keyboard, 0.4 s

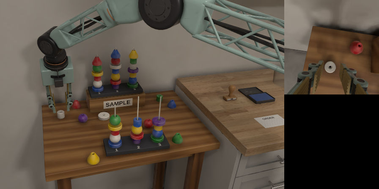R -326 657 1081, -8 96 28, 95 -1 32, 44. Base. Camera 720, 2 47 88, 100 -5 0

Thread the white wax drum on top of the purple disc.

> a1 f2
